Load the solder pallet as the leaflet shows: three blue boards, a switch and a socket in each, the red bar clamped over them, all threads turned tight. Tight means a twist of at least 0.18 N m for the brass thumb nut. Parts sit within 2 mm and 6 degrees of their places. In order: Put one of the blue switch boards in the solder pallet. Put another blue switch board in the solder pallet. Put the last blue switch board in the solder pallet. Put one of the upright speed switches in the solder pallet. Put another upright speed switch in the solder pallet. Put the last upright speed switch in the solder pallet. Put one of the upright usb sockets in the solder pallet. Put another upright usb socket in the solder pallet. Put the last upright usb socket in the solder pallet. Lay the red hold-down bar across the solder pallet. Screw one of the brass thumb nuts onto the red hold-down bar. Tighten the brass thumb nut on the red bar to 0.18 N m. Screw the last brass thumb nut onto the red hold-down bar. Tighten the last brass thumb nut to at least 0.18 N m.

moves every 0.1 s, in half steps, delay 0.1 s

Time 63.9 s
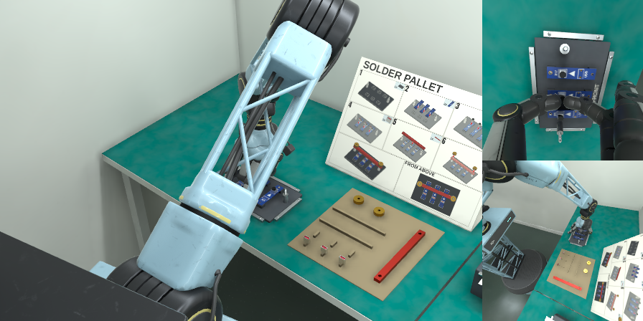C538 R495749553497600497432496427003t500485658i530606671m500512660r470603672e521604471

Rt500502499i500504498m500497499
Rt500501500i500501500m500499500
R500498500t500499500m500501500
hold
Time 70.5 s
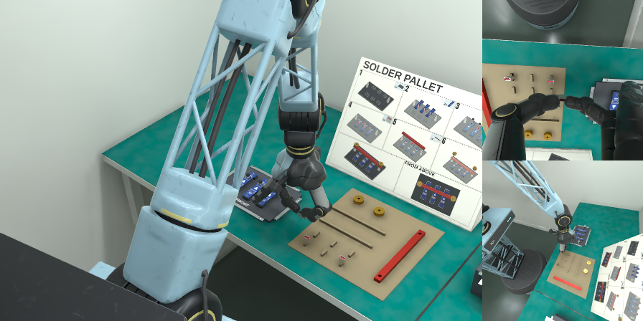C538 R516738512500600500426500567007t500483658i530611668m500513660r470608669e508573447

R415498612
R415500610
R420502604
R429504593
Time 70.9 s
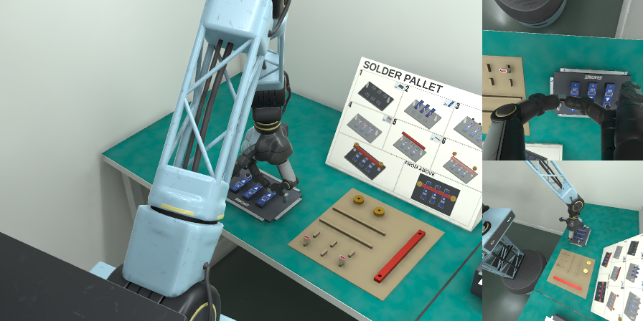C538 R499737534500600499426500568007t500483658i530611668m500513660r470608669e499578459

R444510574
R466530544
R486546519
R498546504
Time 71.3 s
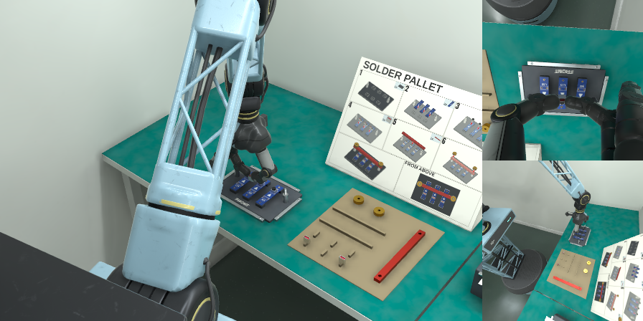C538 R489741547500600499426500568007t500483658i530611668m500513660r470608669e493585469

R502532500
R502514498
hold
R500500500
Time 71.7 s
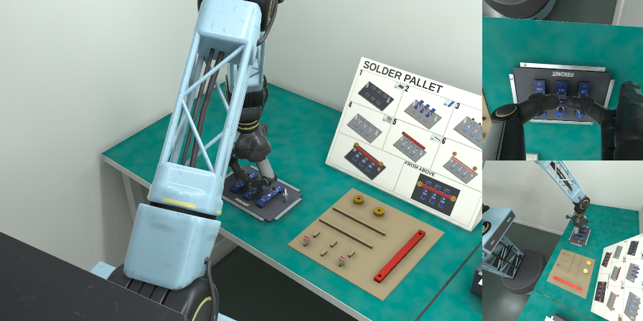C538 R489747547500600500426500567007t500483658i530611668m500513660r470608669e494589473

R500500500
hold
R500502498
R502504500498500502500
R502506500
R504506502
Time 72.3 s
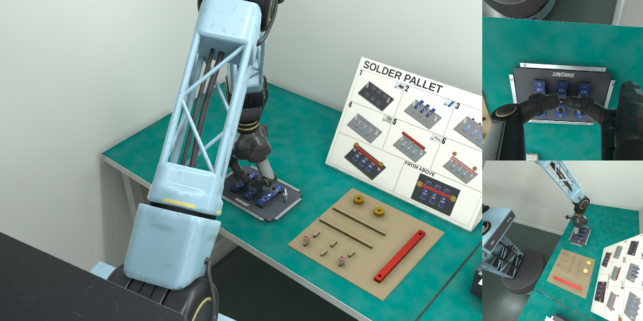C538 R489747547499600500426500567007t500483658i530611668m500513660r470608669e494590473

R502506500
R502506500
R500506500
hold
